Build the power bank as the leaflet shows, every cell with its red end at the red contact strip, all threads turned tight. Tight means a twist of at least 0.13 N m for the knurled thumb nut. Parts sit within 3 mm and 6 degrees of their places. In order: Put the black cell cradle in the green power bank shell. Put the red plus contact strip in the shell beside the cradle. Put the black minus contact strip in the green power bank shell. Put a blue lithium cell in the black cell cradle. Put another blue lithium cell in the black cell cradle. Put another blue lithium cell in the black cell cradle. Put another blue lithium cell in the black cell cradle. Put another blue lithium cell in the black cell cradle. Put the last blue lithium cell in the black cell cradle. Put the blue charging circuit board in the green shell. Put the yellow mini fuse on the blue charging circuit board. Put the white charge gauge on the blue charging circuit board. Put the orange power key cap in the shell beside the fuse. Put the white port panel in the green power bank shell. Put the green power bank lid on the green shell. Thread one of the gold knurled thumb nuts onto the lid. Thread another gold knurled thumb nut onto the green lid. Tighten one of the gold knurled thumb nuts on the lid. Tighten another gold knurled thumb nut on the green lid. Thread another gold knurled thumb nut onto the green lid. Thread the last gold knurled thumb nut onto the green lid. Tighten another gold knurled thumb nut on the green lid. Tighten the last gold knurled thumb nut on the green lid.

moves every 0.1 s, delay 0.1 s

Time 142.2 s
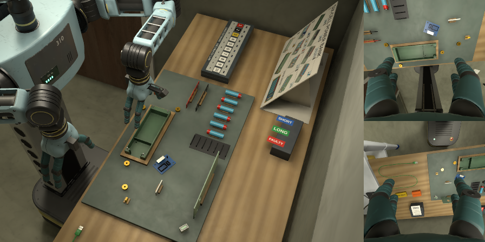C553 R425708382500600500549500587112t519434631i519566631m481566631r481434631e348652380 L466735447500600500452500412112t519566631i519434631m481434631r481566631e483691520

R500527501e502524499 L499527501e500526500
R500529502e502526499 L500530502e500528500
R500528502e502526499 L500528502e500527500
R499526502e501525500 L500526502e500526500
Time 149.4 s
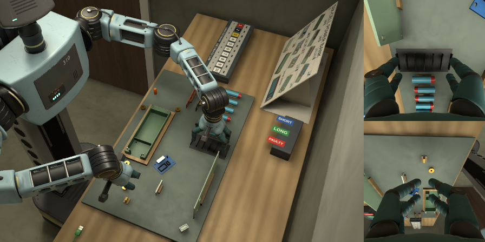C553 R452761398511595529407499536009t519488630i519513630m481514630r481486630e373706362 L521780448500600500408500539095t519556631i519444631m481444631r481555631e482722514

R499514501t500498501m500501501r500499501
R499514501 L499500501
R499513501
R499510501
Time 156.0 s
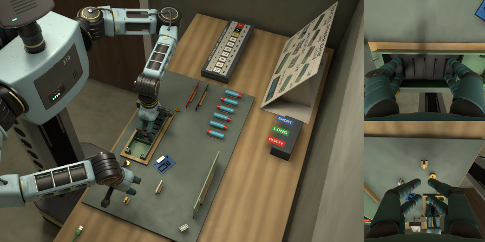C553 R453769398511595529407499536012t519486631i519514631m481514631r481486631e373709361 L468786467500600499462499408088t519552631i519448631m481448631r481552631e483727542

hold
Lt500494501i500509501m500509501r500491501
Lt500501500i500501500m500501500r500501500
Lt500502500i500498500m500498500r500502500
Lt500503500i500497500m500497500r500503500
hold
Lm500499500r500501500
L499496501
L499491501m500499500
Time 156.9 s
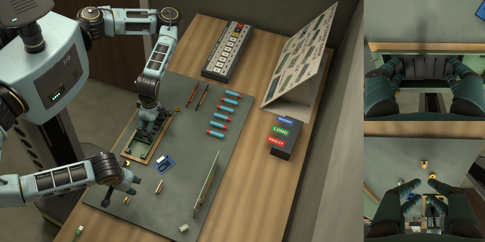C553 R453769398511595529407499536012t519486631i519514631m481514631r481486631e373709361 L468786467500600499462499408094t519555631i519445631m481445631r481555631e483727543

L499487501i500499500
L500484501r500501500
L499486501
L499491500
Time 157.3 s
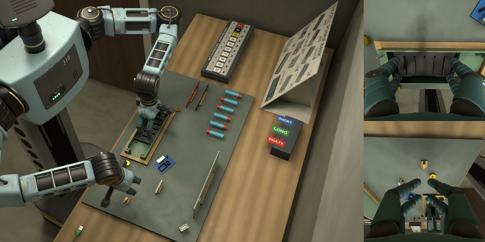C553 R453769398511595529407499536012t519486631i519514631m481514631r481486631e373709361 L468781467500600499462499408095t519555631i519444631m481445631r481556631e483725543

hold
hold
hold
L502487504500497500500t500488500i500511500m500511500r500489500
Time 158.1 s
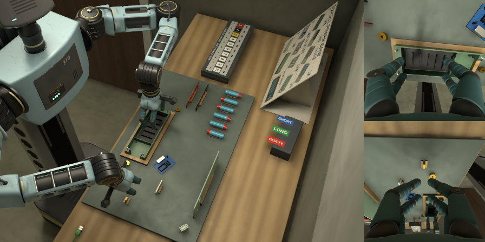C553 R452769398511595529407499536012t519486631i519514631m481514631r481486631e373709361 L472773471500600499477499403068t519541631i519457631m481457631r481544631e482722548

L529498531501466500500t500488500i500511500m500511500r500489500
L531500534501464500500t500488500i500511500m500511500r500489500
L531500535501463499500t500488500i500512500m500512500r500488500
L531500535501463499500t500487500i500512500m500512500r500488500
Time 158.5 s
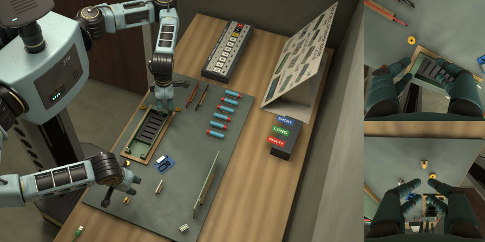C553 R453769398511595529407499536012t519486631i519514631m481514631r481486631e373709361 L483773483499600500521500402040t519525631i519470632m481470632r481530632e478721559

L531500534501463500500t500492500i500513500m500513500r500487500
L531503534500463500500t500494500i500512500m500512500r500488500
L531506534500463500500t500496500i500506500m500506500r500494500
L531509534501463499500t500498499i500503499m500503499r500497499
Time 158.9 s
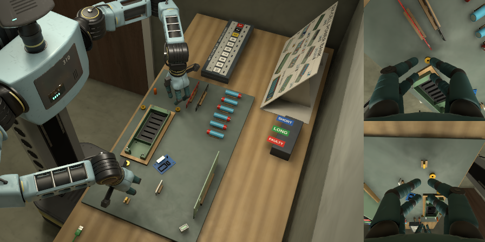C553 R453769398511595529407499536012t519486631i519514631m481514631r481486631e373709361 L495774495499600499562500422017t519516631i519483632m481483632r481517632e473721569

L530511533501464500500t500494498i500507497m500507497r500493497
L526512529501469500500t500499500i500502500m500502500r500498500
L521512524501475500500
L513510516501483499500t500502501i500499501r500501501
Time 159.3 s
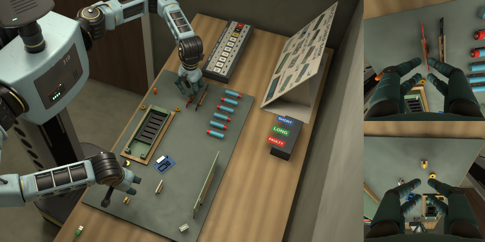C553 R453769398511595529407499536012t519486631i519514631m481514631r481486631e373709361 L505778506499600500588501453011t519513631i519486631m481486631r481514631e470722573

L507507509501490499500
L503504504
hold
hold
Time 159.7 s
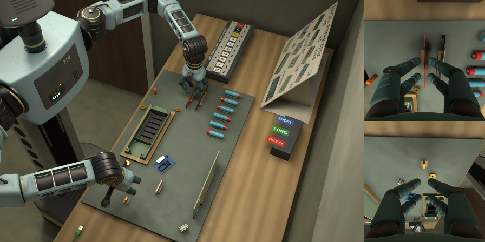C553 R453769398511595529407499536012t519486631i519514631m481514631r481486631e373709361 L507780508499600501592501461013t519514631i519485631m481485631r481515631e469722574

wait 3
L498499499
Le501496500
L499499499
hold
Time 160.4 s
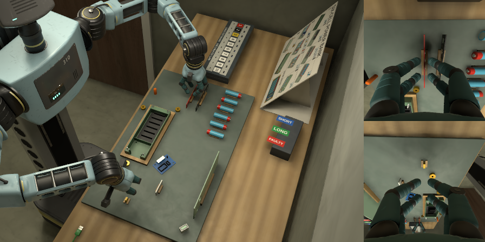C553 R453769398511595529407499536012t519486631i519514631m481514631r481486631e373709361 L507780508499600501592501460013t519514631i519485631m481485631r481515631e469722574

L499499500
hold
hold
L498504500499499500500
L497509500499499499500
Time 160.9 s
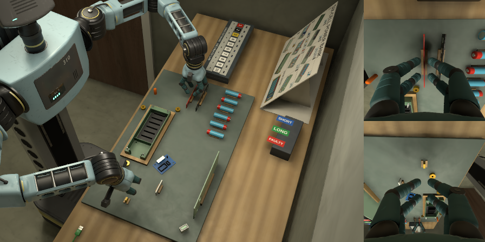C553 R453769398511595529407499536012t519486631i519514631m481514631r481486631e373709361 L507780508499600501592501461013t519514631i519485631m481485631r481515631e469721574

L497511500499499499500
L498510500
hold
hold
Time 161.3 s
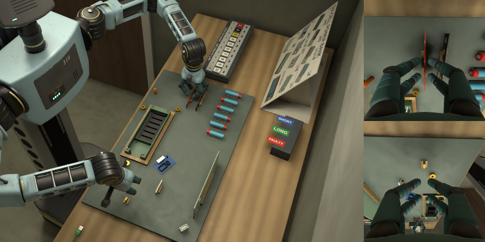C553 R453769398511595529407499536012t519486631i519514631m481514631r481486631e373709361 L507784508500600500592500462013t519514631i519485631m481485631r481515631e469722574

L499500500
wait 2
Lt500495500i500505500m500506500r500495500
hold
Lt500495500i500505500m500506500r500495500
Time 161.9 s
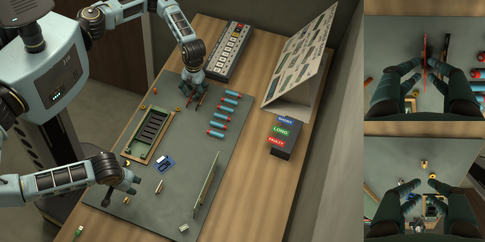C553 R453769398511595529407499536012t519486631i519514631m481514631r481486631e373709361 L507784508500600499592500462006t519511631i519488631m481489632r481512631e469722574

Lt500495500i500505500m500506500r500495500
Lt500495500i500505500m500505500r500495500
Lt500499500i500505500m500502500r500495500
Lt500496497i500505497m500507496r500495497
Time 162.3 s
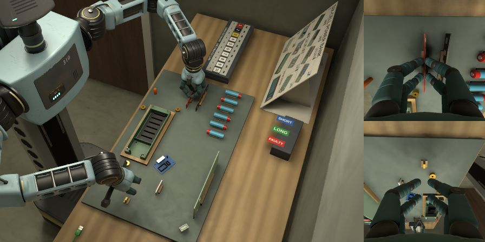C553 R453769398511595529407499536012t519486631i519514631m481514631r481486631e373709361 L507784508500600499592500461000t519508632i519492632m481492632r481508632e469722574

Lt500492496i500511494m500513493r500489494
Lt500488494i500516491m500518490r500484491
Lt500489495i500515492r500485492
L499494500
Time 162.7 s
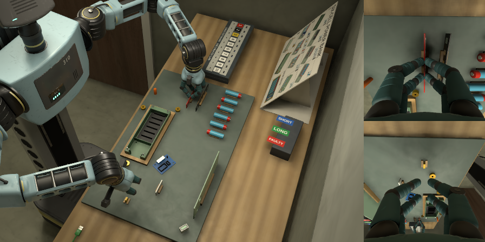C553 R453769398511595529407499536012t519486631i519514631m481514631r481486631e373709361 L507784508500600499592500461000t519507631i519493631m481494631r481507631e469722574

L499484500m500516492
L496474496
L491468488
L484473475
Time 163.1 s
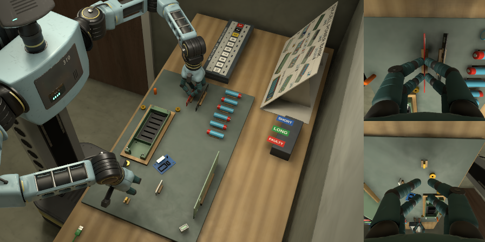C553 R453769398511595529407499536012t519486631i519514631m481514631r481486631e373709361 L506778507500600499592500462000t519507631i519493631m481494631r481507631e469721574

L476484461
L469494450
L464498442
L461500439e524499453
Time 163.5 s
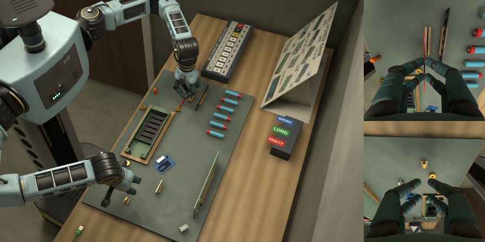C553 R453769398511595529407499536012t519486631i519514631m481514631r481486631e373709361 L496773490500600500592500462000t519507631i519493631m481494631r481507631e476721564

L460501438e522500447
L463503442
L468506450
L476507463
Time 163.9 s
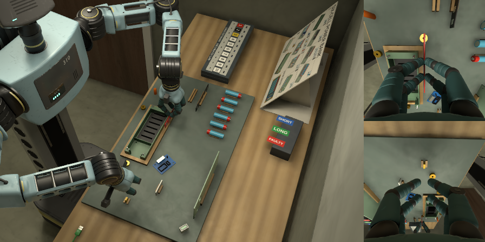C553 R453769398511595529407499536012t519486631i519514631m481514631r481486631e373709361 L484774471500600500592500461000t519507631i519493631m481494631r481507631e483722545

L484506478
L492504489
hold
hold
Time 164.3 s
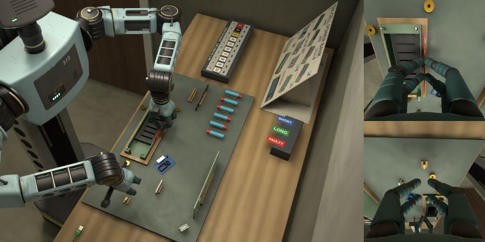C553 R452769398511595529407499536012t519486631i519514631m481514631r481486631e373709361 L479776463500600500592500462000t519507631i519493631m481494631r481507631e484723539

hold
hold
L499499501
L499499502
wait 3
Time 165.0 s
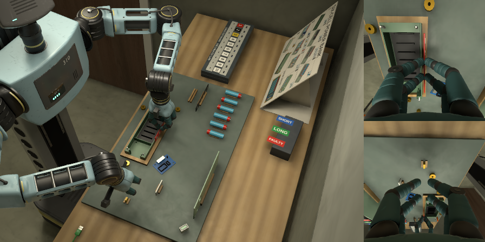C553 R453769398511595529407499536012t519486631i519514631m481514631r481486631e373709361 L479776463500600499592500462000t519507631i519493631m481494631r481507631e484723539

L496500502
L493500503501501501500
L492501504
L492501504
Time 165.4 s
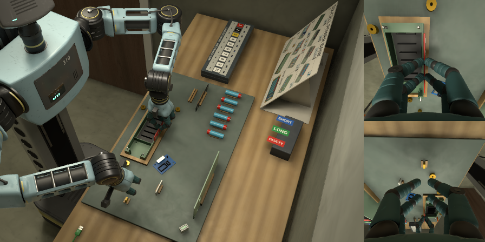C553 R453769398511595529407499536012t519486631i519514631m481514631r481486631e373709361 L477776463499600500592501461000t519507631i519493631m481494631r481507631e484723540

L494502503
L497503502
L499506501
L500507500
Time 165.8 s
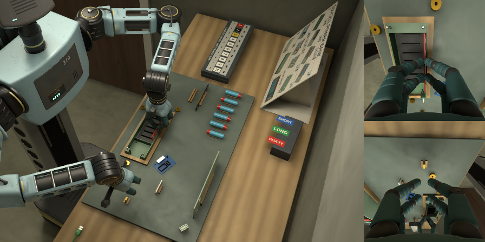C553 R452769398511595529407499536012t519486631i519514631m481514631r481486631e373709361 L476777464499600500592501461000t519507631i519493631m481494631r481507631e484723540

L500508500
L500507500
L500506501
L500504501
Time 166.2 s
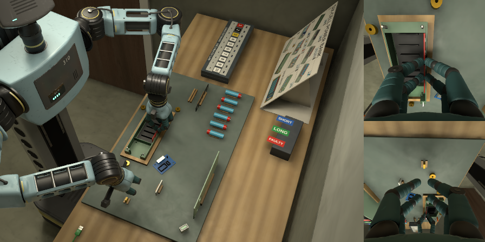C553 R453769398511595529407499536012t519486631i519514631m481514631r481486631e373709361 L476780464499600501592501461000t519507631i519493631m481494631r481507631e484725540

L500503501
hold
L499500500
hold
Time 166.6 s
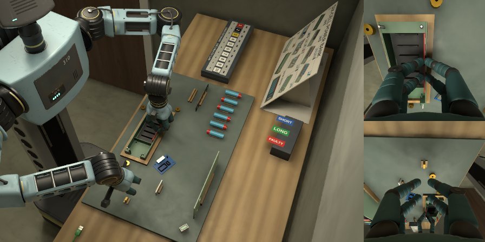C553 R453769398511595529407499536012t519486631i519514631m481514631r481486631e373709361 L476781464499600500592501461000t519507631i519493631m481494631r481507631e483725540

hold
Lt500493497i500511495m500512495r500489495
Lt500498499i500504498m500504498r500496498
Lt500501500i500499500m500499500r500501500
Lt500503500i500497500m500497500r500503500
Lt500504500i500496500m500496500r500504500
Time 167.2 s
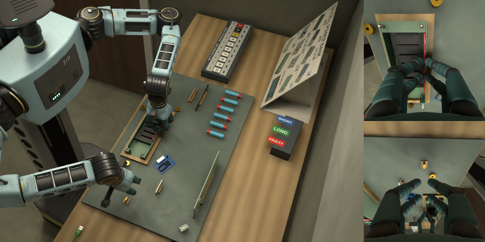C553 R453769398511595529407499536012t519486631i519514631m481514631r481486631e373709361 L476781464499600500592501461001t519509631i519491631m481492631r481509631e483725540

hold
Lm500497500
Lt500501500
L500498501t500501500i500499500
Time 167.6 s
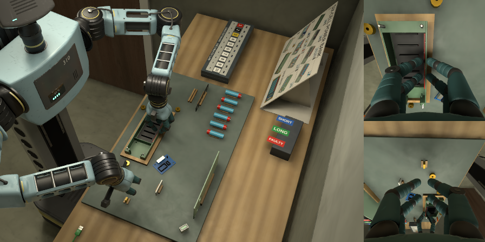C553 R453769398511595529407499536012t519486631i519514631m481514631r481486631e373709361 L476781464499600500592501461007t519512631i519488631m481488631r481512631e483725540

L500492502
L502485504
L509479511
L518477520
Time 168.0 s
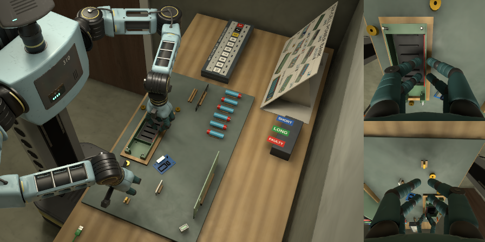C553 R453769398511595529407499536012t519486631i519514631m481514631r481486631e373709361 L478777465499600500592501461008t519512631i519488631m481488631r481512631e483723541

L531484532
L541492542
L548498550
L551500554
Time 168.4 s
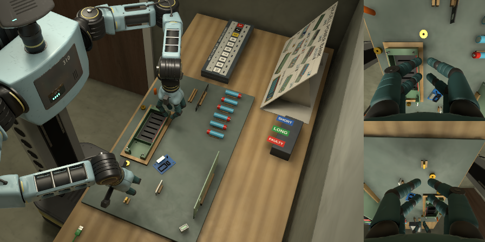C553 R453769398511595529407499536012t519486631i519514631m481514631r481486631e373709361 L491773478499600500592501461008t519512631i519488631m481488631r481512631e480722554

L552503554
L550508553500500499500e486497529
L544514547
L537517539
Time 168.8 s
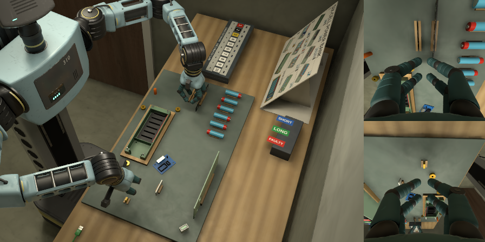C553 R453769398511595529407499536012t519486631i519514631m481514631r481486631e373709361 L509775497498600499592501461008t519512631i519488631m481488631r481512631e475721566

L525516526
L514512515
L505507506
hold
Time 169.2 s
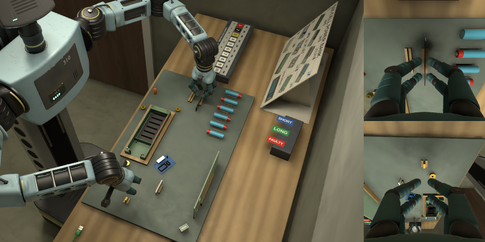C553 R453769398511595529407499536012t519486631i519514631m481514631r481486631e373709361 L516780504499600500592501461008t519512631i519488631m481488631r481512631e474722568

hold
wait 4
L499499499
hold
hold
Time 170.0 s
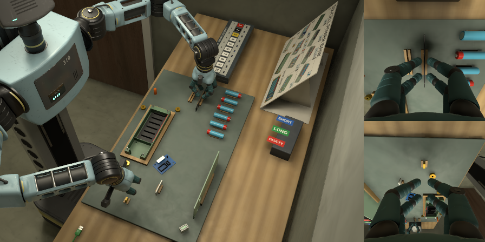C553 R453769398511595529407499536012t519486631i519514631m481514631r481486631e373709361 L516780504499600500592501461008t519512631i519488631m481488631r481512631e474722568

hold
L499505500500499500500t500502500i500498500m500498500r500503500
L498510500500499499500
L497512500i500498500r500502500
L498509500
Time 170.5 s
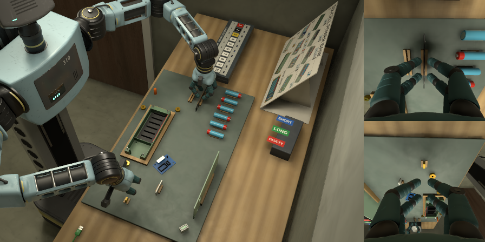C553 R453769398511595529407499536012t519486631i519514631m481514631r481486631e373709361 L516782504500600500592500461012t519514631i519486631m481486631r481514631e474723568

L498505500
hold
hold
hold
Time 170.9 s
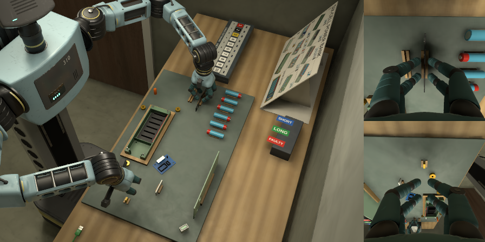C553 R453769398511595529407499536012t519486631i519514631m481514631r481486631e373709361 L516784504500600500592500462013t519514631i519485631m481486631r481514631e474723568

Lt500495500i500505500m500506500r500495500
hold
Lt500495500i500505500m500506500
Lt500495500i500505500m500506500r500495500
Lt500495500i500505500r500495500
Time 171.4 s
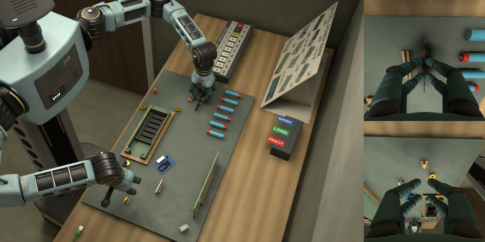C553 R453769398511595529407499536012t519486631i519514631m481514631r481486631e373709361 L516784504500600500592500462001t519509631i519491631m481492632r481509631e474723568

Lt500500499i500505500m500501499r500495500
Lt500497498i500504498m500506497r500496498
Lt500493497i500510495m500512494r500491495
Lt500489495i500514492m500518491r500486492
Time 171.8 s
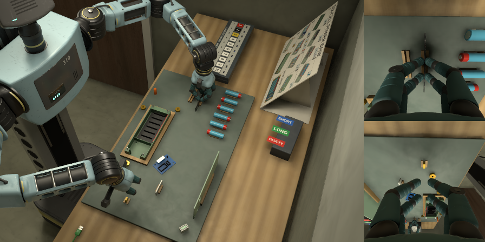C553 R453769398511595529407499536012t519486631i519514631m481514631r481486631e373709361 L516784504500600500592500462000t519508631i519493631m481493631r481508631e474723568

Lt500489495i500515492r500485492
L499495500
L499487500
L494474498
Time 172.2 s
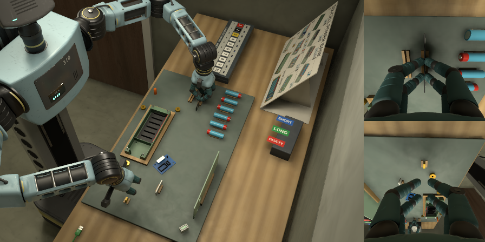C553 R453769398511595529407499536012t519486631i519514631m481514631r481486631e373709361 L516783504500600500592500461000t519507630i519493631m481494631r481507631e474723568

L486462494
L473462486
L460472478
L447485471
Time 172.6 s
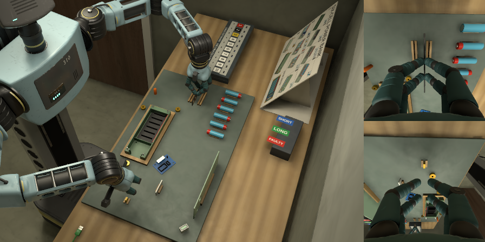C553 R453769398511595529407499536012t519486631i519514631m481514631r481486631e373709361 L506770498501600500592499462000t519507630i519493631m481494631r481507631e473720568

L439493467
L434498465
L432500464e514497475
L432501463
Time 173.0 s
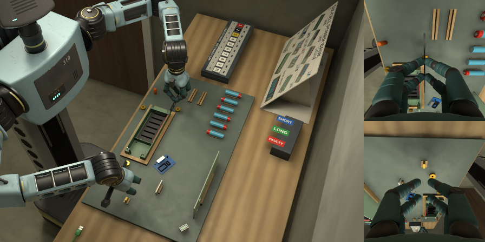C553 R453769398511595529407499536012t519486631i519514631m481514631r481486631e373709361 L483769486501600500592499462000t519507630i519493631m481494631r481507631e476720563

L433501464
L438506467
L446513472500500501500
L459517479
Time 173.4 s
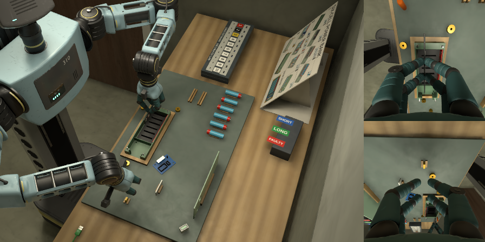C553 R453769398511595529407499536012t519486631i519514631m481514631r481486631e373709361 L464771475501600501592499462000t519507630i519493631m481494631r481507631e482720549

L473516487
L486511494
L493506498
hold
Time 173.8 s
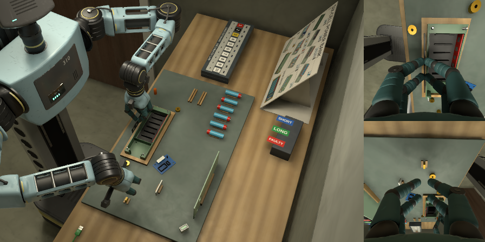C553 R453769398511595529407499536012t519486631i519514631m481514631r481486631e373709361 L457776472501600501592500462000t519507630i519493631m481494631r481507631e483723543

hold
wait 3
L500500501
L500500502
hold
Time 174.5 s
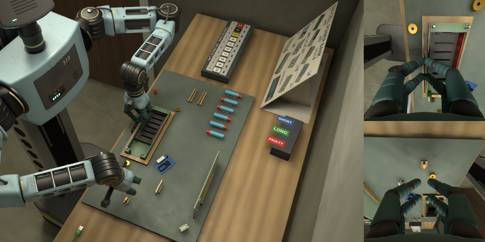C553 R453769398511595529407499536012t519486631i519514631m481514631r481486631e373709361 L457776471500600500592500462000t519507630i519493631m481494631r481507631e483723543

hold
hold
L503500499500501500500
L506500497
L507501497
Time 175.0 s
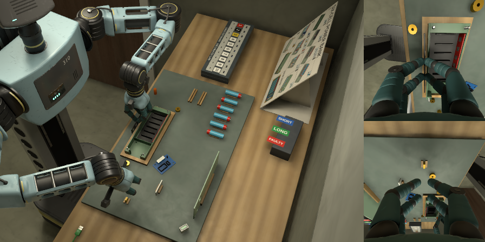C553 R452769398511595529407499536012t519486631i519514631m481514631r481486631e373709361 L458776471500600500592500461000t519507630i519493631m481494631r481507631e483723543

L506501497500501501500
L504502499
L502503500
L500506501
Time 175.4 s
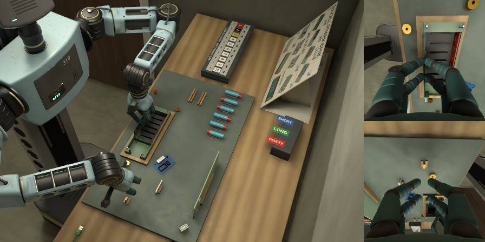C553 R453769398511595529407499536012t519486631i519514631m481514631r481486631e373709361 L460777470499600501592501460000t519507630i519493631m481494631r481507631e483723543

L499507501500500499500
L498508501
L498507501t500491496i500515492r500485492
L499506501
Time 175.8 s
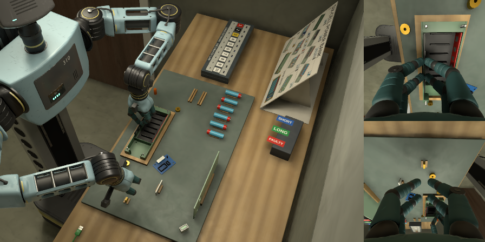C553 R453769398511595529407499536012t519486631i519514631m481514631r481486631e373709361 L460779470500600501592501460000t519507630i519493631m481494631r481507631e483724543

L499505501
hold
hold
hold
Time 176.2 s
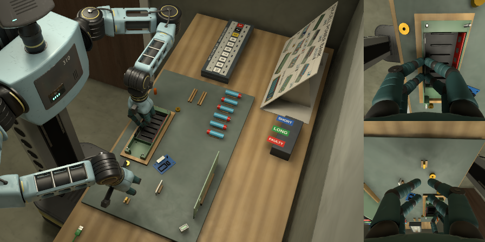C553 R453769398511595529407499536012t519486631i519514631m481514631r481486631e373709361 L460781470500600501592500460000t519507630i519493631m481494631r481507631e483725543

hold
L499500501
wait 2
Lt500495498i500508496m500508496r500492496
Lt500501500i500501500m500499500r500499500
Lt500502500i500498500m500498500r500502500
Lt500504500i500496500m500496500r500504500
hold
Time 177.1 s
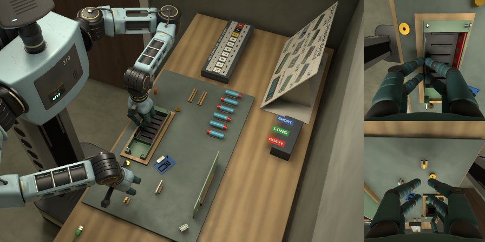C553 R453769398511595529407499536012t519486631i519514631m481514631r481486631e373709361 L460781471500600501592500460002t519509631i519491631m481491631r481510631e483725543

hold
Lt500501500i500498500m500497500
Lt500501500
L500494500500499500500r500501500
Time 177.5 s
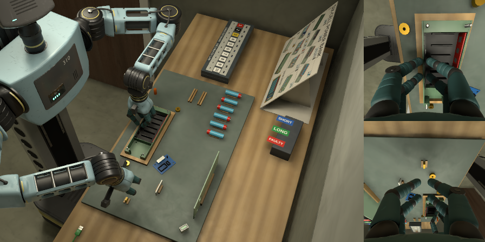C553 R453769398511595529407499536012t519486631i519514631m481514631r481486631e373709361 L460781471500600501592500460007t519511631i519489631m481489631r481512631e483725543

L502483500500498500500i500499500
L510479499500493500500
L522484497500485500500
L537493495500474500500
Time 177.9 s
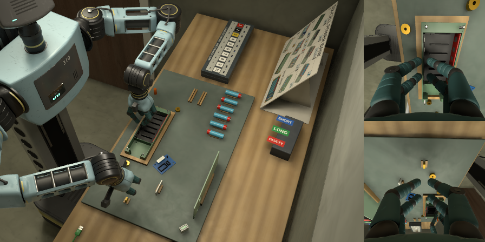C553 R452769398511595529407499536012t519486631i519514631m481514631r481486631e373709361 L462776470500600501594500465008t519512631i519488631m481487631r481512631e483723543

L552498493500465500500
L562499492500458500500
L568499491500454499500e501497494
L570500490500452499500e502497488
